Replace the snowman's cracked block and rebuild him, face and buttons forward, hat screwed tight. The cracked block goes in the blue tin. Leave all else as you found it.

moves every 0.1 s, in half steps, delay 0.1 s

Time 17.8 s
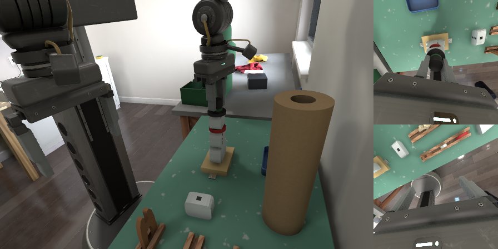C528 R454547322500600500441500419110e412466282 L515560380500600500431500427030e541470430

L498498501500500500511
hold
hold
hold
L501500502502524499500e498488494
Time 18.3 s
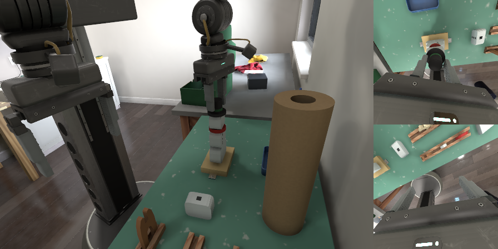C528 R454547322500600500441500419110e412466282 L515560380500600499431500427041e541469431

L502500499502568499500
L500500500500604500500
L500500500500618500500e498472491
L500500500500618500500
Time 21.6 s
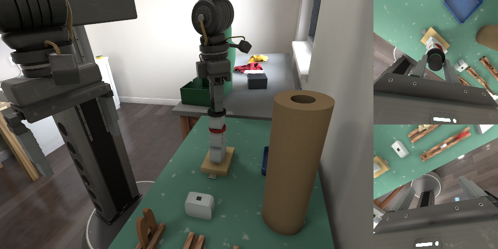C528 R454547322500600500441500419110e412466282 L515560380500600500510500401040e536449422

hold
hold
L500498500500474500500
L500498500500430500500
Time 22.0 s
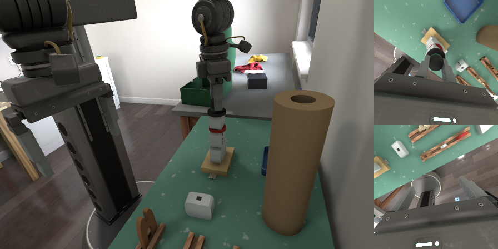C528 R454547322500600500441500419110e412466282 L515560380500600500512500401030e536449422

L500498500500398500500
L500498500500384500500
L500498500500382500500
L500496500499382498500
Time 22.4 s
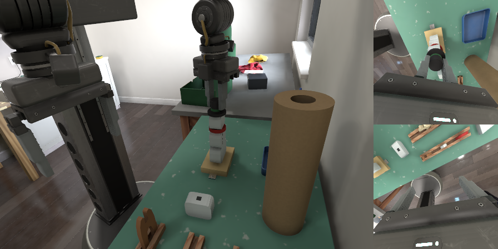C528 R454547322500600500441500419110e412466282 L515560380500600500574500433030e538454424

L500496500499382498500
L500496500499382498500
L500496500499382498500
L500496500499382498500e503520508
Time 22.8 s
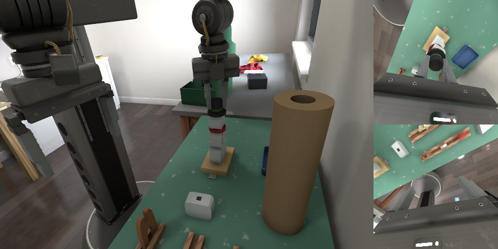C528 R454547322500600500441500419110e412466282 L515560380500600500600500510030e540460427

L500494500499382498500
L500494500499384498500
L500494500499384498500e503514508
L500494500499382498500e501498502
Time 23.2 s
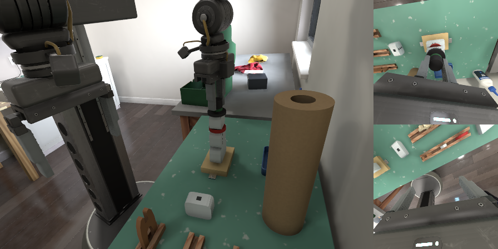C528 R454548322500600500441500419110e412466282 L515560380500600500560500580030e540465429

L500492500499382498500
L500492500499382498500e499488496
L500492500499382498500e499488496
L500492500499382498500e499492496
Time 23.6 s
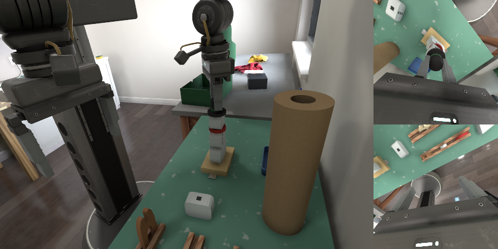C528 R454548322500600500441500419110e412466282 L515560380500600500481500598030e540466429

L500492500499382498500e501494502
L500490500499384498500e501498502
L500490500499382498500e499490496
L500490500499380498500e501496502
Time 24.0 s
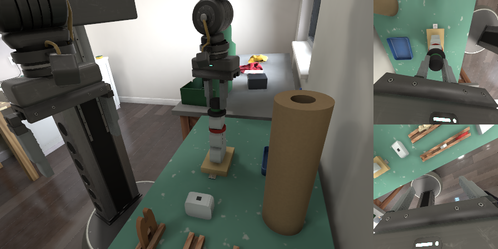C528 R454547322500600500441500419110e412466282 L515560380500600500414500552030e541465429

L500490500499382498500e499486496
L500488500500384500500e499490496
L500488500500382500500e500504500
L500488500499382498500e502514506
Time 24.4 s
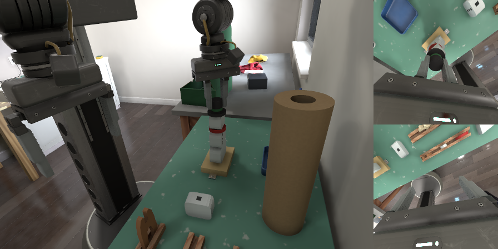C528 R454548322500600500441500419110e412466282 L515560380500600500404500471030e540465429

L500488500500406500500
L500488500500452500500
hold
hold
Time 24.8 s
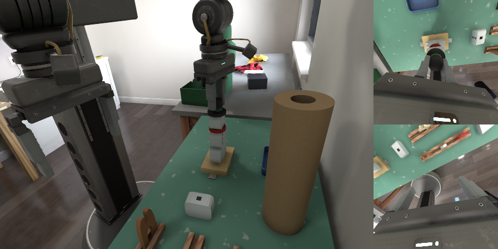C528 R454548322500600500441500419110e412466282 L515560380500600500431500427030e541468430

L500488500500500500512
hold
hold
hold
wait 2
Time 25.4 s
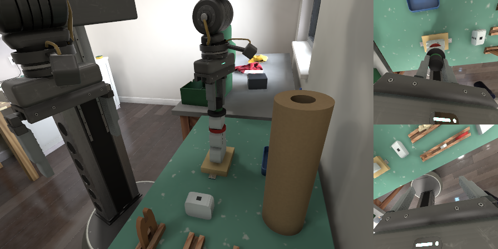C528 R454548322500600500441500419110e412466282 L515560380500600500432500427031e541468430

L498500504502508499500
L500504503502546499500
L500502500500590500500
L498502501500612500500e497476490
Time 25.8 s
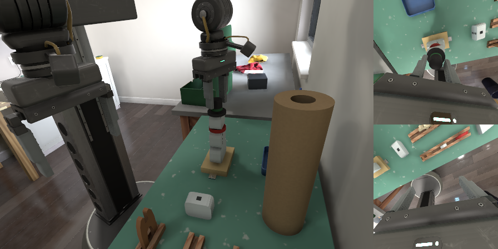C528 R454548322500600500441500419110e412466282 L515558380501600500424500436042e541467430

L498500501500616500500
L498500501502618499500
L498500501503618500500
L500500500500620500500e495470486
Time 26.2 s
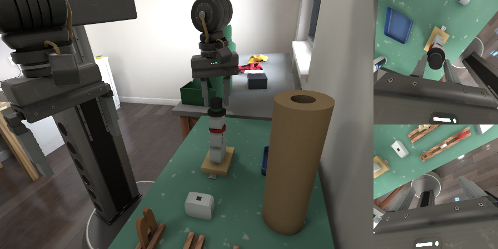C528 R454547322500600500441500419110e412466282 L515559381501600500402501521042e540462428

L502502499500618500500
L500500500500616500500
L498500501500618500500
L501500502500618500500e489470486
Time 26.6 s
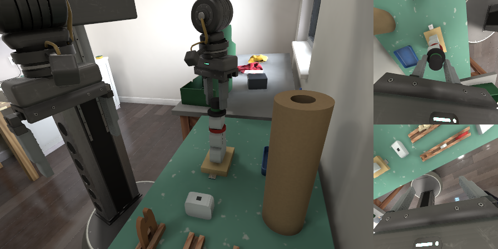C528 R454548322500600500441500419110e412466282 L515559380500600500450500587042e539457426

L500502500500620500500
L500500500502618499500
L500500500502616499500
L500500500500618500500e496490495
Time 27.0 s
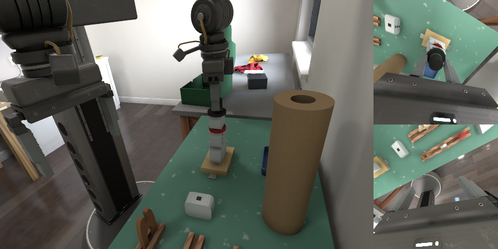C528 R454547322500600500441500419110e412466282 L515559380500600500521500598042e537451423

L500500500501618502500
L501500502500620500500e501502502
L500500500500620500500
L498502501500618500500e502506503
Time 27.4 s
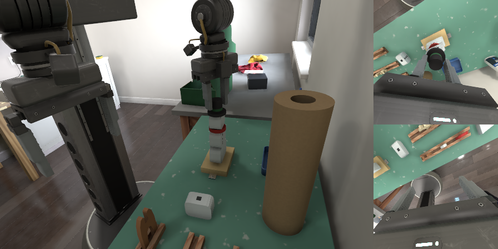C528 R454547322500600500441500419110e412466282 L515559380500600500592500540042e536449422

L500500500500618500500
L500500500500618500500e502506503
L502500499500618500500
L500502503502616499500e500508500
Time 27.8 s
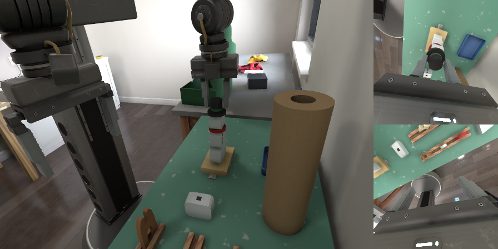C528 R454547322500600500441500419110e412466282 L515559380500600500591500459042e536449422

L500500500502610499500
L498500501501572502500
L500500500500530500500
hold
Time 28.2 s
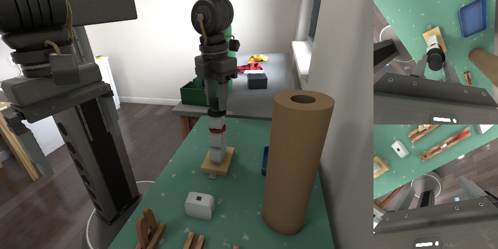C528 R454547322500600500441500419110e412466282 L515560380500600500550500413042e536449421

L500500500500500500460
hold
hold
hold
